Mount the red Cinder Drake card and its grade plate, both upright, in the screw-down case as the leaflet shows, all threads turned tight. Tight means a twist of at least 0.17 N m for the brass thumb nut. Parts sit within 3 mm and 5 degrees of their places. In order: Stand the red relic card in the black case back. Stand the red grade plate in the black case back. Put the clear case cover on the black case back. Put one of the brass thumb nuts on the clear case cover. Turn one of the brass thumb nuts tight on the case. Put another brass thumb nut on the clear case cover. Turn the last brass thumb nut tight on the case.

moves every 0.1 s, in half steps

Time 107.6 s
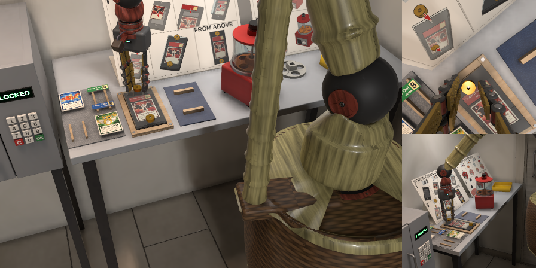C541 R451683516499600500598501481033e511545462

R504496497499390502500
R503496499502390501500
R501496498502390501500
R501496498502390501500
R504496497502390501500
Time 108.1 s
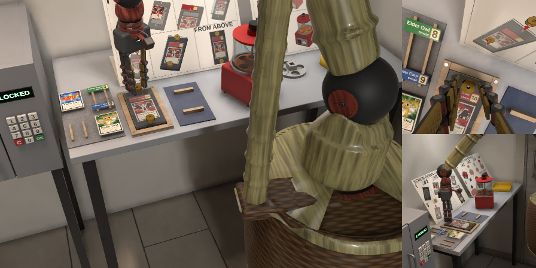C541 R451683516499600500567501574033e511545462

R504496497500390500500
R501496498500390500500
R501496498502390501500
R503496499502392501500
R503496499502392501500
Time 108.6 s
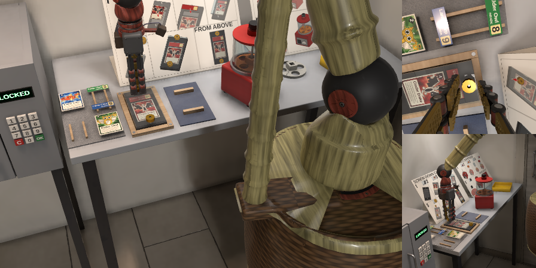C541 R452683516499600500472500596033e511545462

R503496499500390500500
R501496498500390500500
R501496498501390503500
R502496496501390503500
R504496497502390501500
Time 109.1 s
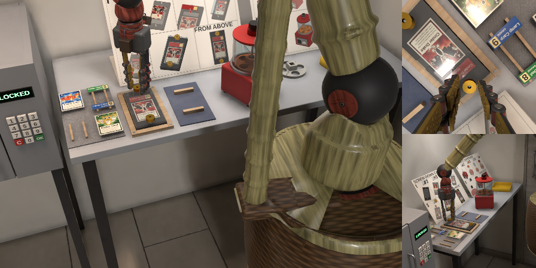C541 R451683516499600500403499525033e511545462

R503496499502390501500
R503496499500390500500
R503496499500398500486
R501496498500434500500
R502496496502474501500
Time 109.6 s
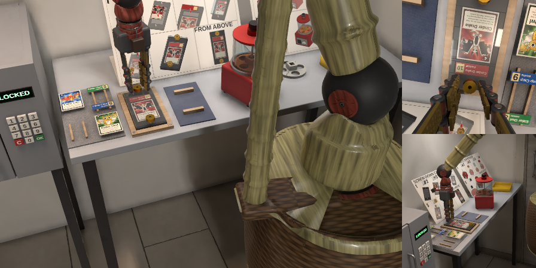C541 R451683516500600500415500447033e511545462

R504496497502494501500
R504496497
hold
hold
hold
hold
